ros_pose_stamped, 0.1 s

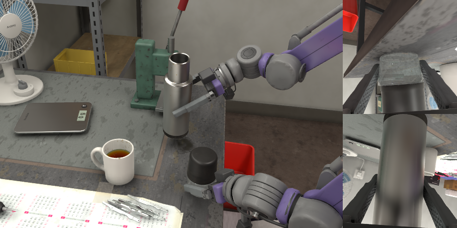R 613 -347 901, 82 35 -46, -46 88 -14, 73. L 505 -195 771, 54 -62 -57, 76 65 0, 74. Camera 481 435 1398, 14 -82 -56, -98 -19 3
right_pose: {position: {x: 0.6133, y: -0.3473, z: 0.9013}, orientation: {x: -0.236, y: 0.820, z: 0.065, w: 0.516}}
right_gripper: {position: 0.0735}
left_pose: {position: {x: 0.5046, y: -0.1948, z: 0.7712}, orientation: {x: 0.369, y: 0.806, z: -0.192, w: 0.421}}
left_gripper: {position: 0.0740}

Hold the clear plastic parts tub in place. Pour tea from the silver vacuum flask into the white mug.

right_pose: {position: {x: 0.5871, y: -0.3511, z: 0.8869}, orientation: {x: -0.214, y: 0.817, z: 0.126, w: 0.520}}
right_gripper: {position: 0.0635}
left_pose: {position: {x: 0.5044, y: -0.1948, z: 0.7712}, orientation: {x: 0.369, y: 0.806, z: -0.192, w: 0.421}}
left_gripper: {position: 0.0695}
